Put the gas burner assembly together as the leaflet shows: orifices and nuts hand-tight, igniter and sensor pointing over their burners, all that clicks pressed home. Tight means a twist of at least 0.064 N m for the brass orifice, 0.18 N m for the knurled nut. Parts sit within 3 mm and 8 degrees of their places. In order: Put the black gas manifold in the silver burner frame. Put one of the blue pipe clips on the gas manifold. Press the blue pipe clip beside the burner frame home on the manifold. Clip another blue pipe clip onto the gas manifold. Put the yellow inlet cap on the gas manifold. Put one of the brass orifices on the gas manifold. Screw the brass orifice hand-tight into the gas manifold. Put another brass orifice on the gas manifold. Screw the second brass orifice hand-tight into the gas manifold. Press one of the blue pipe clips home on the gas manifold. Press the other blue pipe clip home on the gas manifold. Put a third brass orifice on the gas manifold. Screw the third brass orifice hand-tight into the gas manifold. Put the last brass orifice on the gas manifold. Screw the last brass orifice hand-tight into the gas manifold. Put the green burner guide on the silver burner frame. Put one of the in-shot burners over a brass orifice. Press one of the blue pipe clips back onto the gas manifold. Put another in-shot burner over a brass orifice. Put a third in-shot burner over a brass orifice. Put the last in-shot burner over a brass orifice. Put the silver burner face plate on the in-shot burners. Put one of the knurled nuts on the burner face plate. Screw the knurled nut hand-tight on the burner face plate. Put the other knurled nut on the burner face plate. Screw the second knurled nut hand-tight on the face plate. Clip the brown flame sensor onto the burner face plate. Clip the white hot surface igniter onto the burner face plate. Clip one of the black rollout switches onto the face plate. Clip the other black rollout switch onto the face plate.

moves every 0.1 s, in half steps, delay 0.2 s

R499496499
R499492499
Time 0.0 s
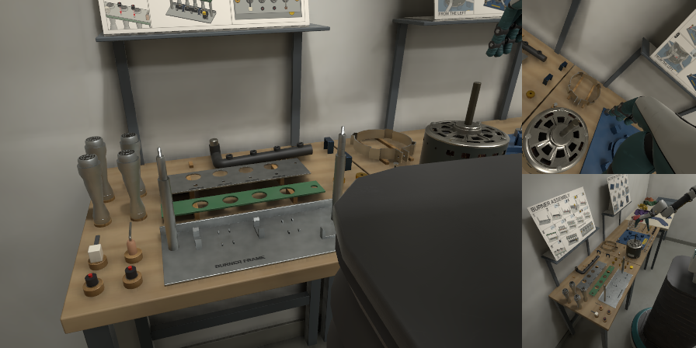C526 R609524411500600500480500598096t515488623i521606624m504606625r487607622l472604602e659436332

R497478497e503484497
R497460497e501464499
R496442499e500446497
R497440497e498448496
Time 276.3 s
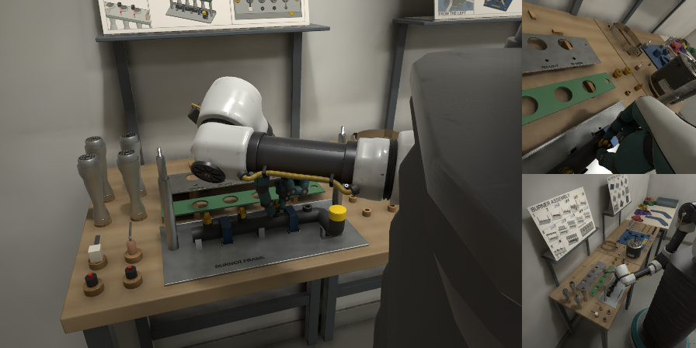C526 R505582388500600499576500565002t514534624i516558624m506544571r490540563l479539557e557535331

R501496499499444501500t502496501i499505501m500500502
R501496496500436500500t502503500i500499500
R501498496501460501500t501509498i501493498m500500499r499501499l500500499
R500498497501508501500t501513497i502489497m500500497r500500497l500500497
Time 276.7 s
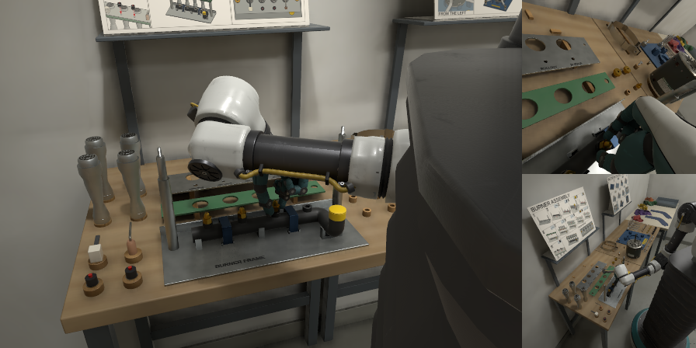C526 R505582388500600499568500574007t515531624i515562625m506544573r491540565l479539559e556535332

R500498500500554500500m500500497r500500497
R499498499501566499500t500505499i500496499m500500499r500500499l501500500
R499496499t500499500i499501500m500500502r500500502l500500502
R500496500500492500500t501497500i499503500
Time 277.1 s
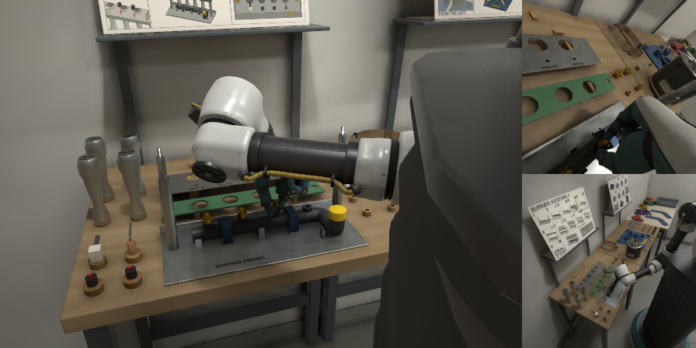C526 R505582388500600500571501571002t515533624i516558625m506544571r490540563l479540556e557535331

R501496499497444500500t502497500
R503498497500436500500t501506499i500498500m500500502r500500502l500500501
R501498496500460500500t501511498i501493499m500500499r500501499l501500500
R499498499501508501500t501514496i502490497m500500497r500500497l501501498
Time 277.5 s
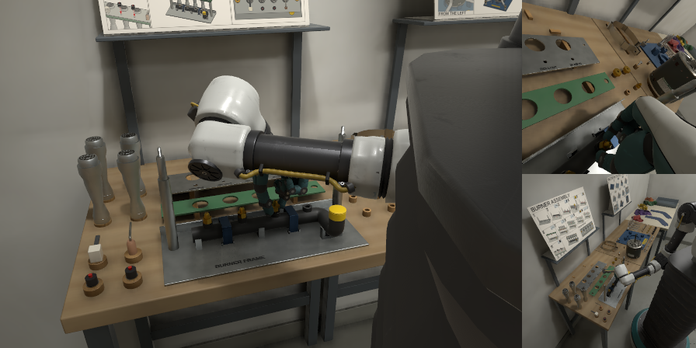C526 R505582388500600499568500574006t515531624i516561625m506544573r490540564l478540558e556535332

R499498499500554500500
R499498499501564499500t500506499i501496499m500499500r500499500l500500499
R500496500501540499500t500499500i499501500m500500502r500500502l500499502
R500496500500492500500t502497500i499503500
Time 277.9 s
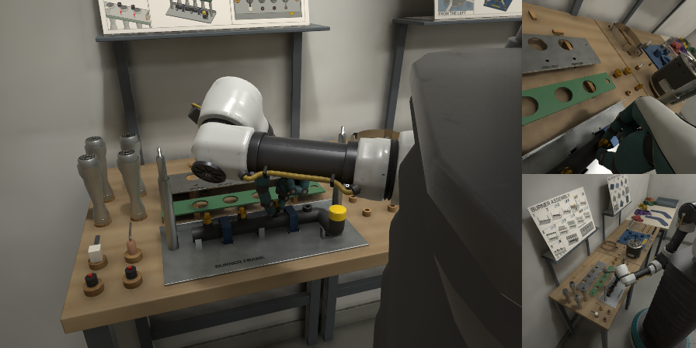C526 R505582388500600500571501571002t515534624i516559625m507544571r490540562l479540557e557535331

R501496499500446500500t502497500i499503500
R501496496500436500500t500506499i500498500m500500502r500500501l500500501
R501498496500460500500t500511498i501492499m500499499r500501499l500500499
R499498499500508500500t501514496i502489497m500500497r500500497l500500497
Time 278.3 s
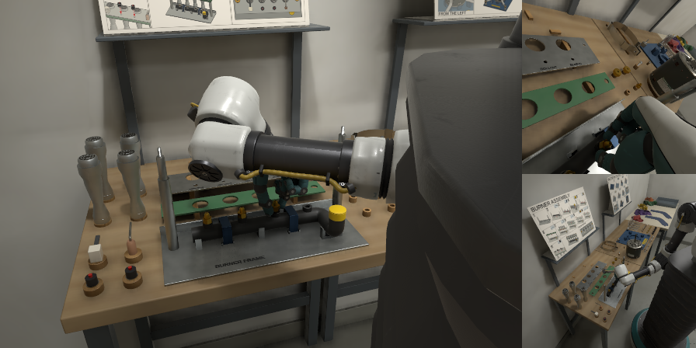C526 R505582389500600500573500569006t516531624i516561625m507544573r490540564l479539558e556535331

R500500500500554500500t500513496m500500497l501500497
R500498500501564499500t500506498i501496498m500500499r500500499l501500500
R500496500501540499500t500499500i499501500m500500502r500500502l500500502
R501496499500512500500t502497500i499503500
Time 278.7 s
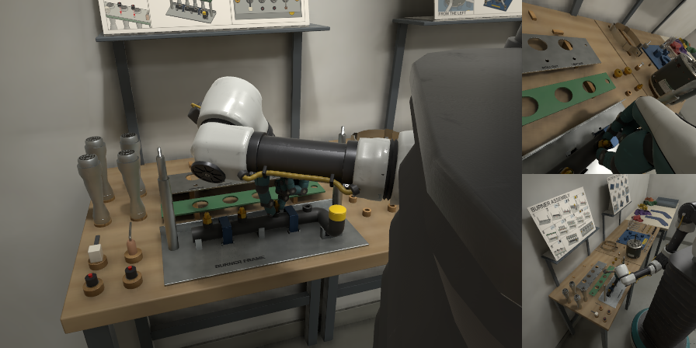C526 R505582388500600500575500566002t515534624i516558625m507544571r491540562l479539556e557535331

Rt502497500i499504500m500500502
R500496497
hold
hold
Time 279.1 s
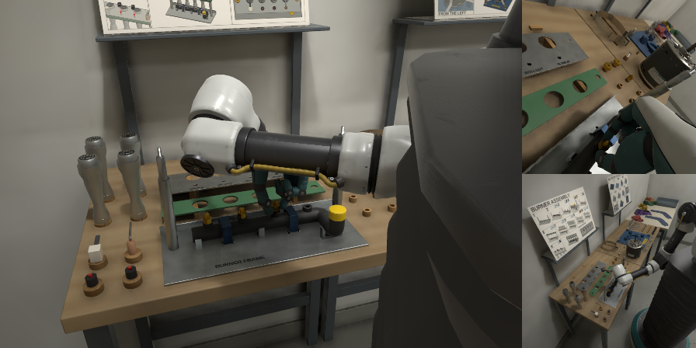C526 R505582388500600500582500557007t516530624i515561625m507544573r491540564l479539558e554534333

R499498499500464500500i500501501r500500501l500500501
R500498500500432500500t499505500i500498501m499500501r499500502
R503498497500442500500i500497500l500500501
R501498499501482499500t499502499m500500501r500500501
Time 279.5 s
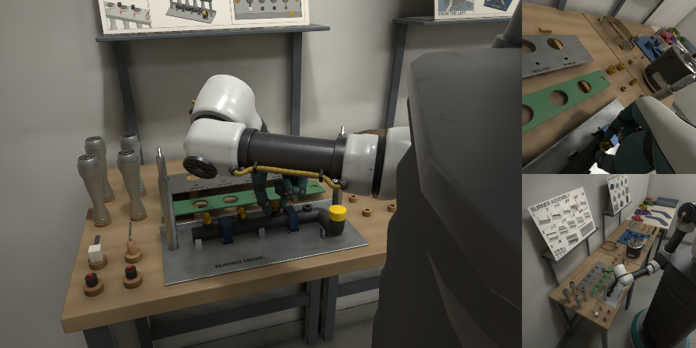C526 R505582388500600499573500568008t516530624i515563625m507544573r491540565l478539559e555535332

R500498497500534500500t500506498i501495498m500500499r500500499l501500499
R499498499500566500500t500508498i501494498m500500498r500500498l501500498
R499496499500554500500t500505499i501497499
R500496500501518499500t500500499i500502500m500499500r500500501l500500501
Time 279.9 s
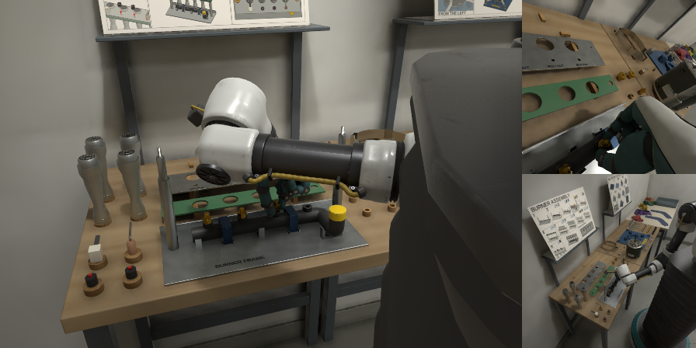C526 R505583388500600499571501571003t516533624i516559625m506544573r490540565l479539559e558535330

R500496500500466500500t501497500i499504501m500500502
R500496500500434500500t501501500i499501500
R503496497500444500500t501507499i500496499m500500499r500501500
R501498496500482500500t501511498i501491498m500500497r500500497l500500497
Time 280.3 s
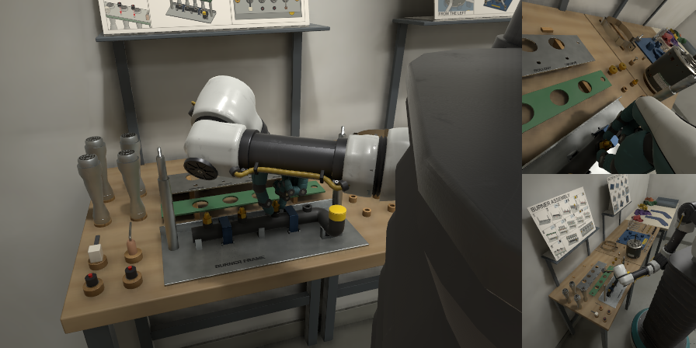C526 R505582389500600499573500569006t515531624i516561625m506544574r490540566l479539559e555535332

R500500497500534500500t500512497i501491498m500500497r500500497l501500497
R499500499501566499500t500508498i501494498r500500498l501500499
R500498500501554499500t500502499i500499499m500500501r500500501l500500501
R500496500500518500500t501498500i500502500m500500502r500500502l500500502
